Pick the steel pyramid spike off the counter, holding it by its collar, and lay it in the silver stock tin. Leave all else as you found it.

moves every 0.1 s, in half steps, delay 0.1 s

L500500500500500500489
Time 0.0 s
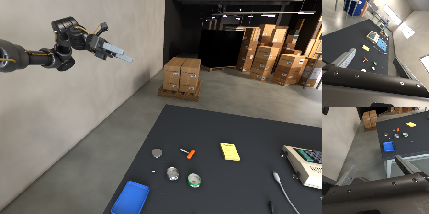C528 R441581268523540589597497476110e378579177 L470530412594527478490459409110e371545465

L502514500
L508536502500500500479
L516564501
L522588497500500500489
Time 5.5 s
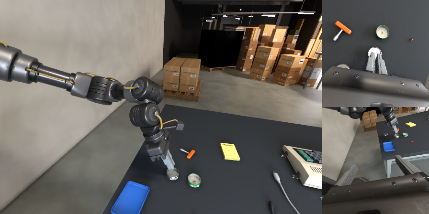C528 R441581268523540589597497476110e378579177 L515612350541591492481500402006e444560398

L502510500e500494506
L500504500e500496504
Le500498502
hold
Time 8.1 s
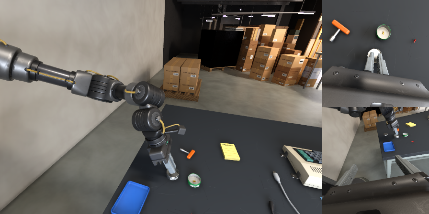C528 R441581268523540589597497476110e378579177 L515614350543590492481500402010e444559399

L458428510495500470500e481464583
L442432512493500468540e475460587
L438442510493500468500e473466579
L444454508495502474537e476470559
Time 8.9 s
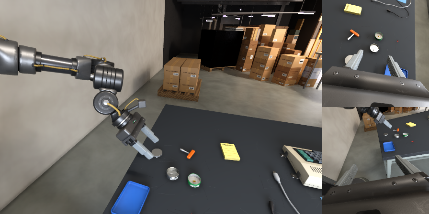C528 R441581268523540589597497476110e378579177 L498594353571570486481500402070e437548424

hold
hold
hold
hold
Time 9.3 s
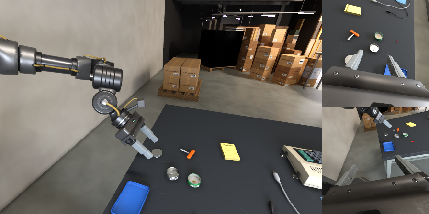C528 R441581268523540589597497476110e378579177 L498594353571570486481500402070e437548424

hold
hold
hold
hold
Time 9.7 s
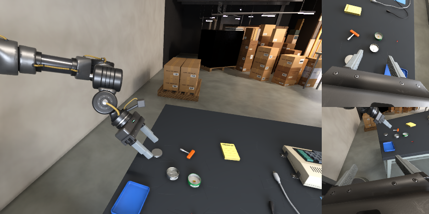C528 R441581268523540589597497476110e378579177 L498594353570570486481500402070e437548424

done
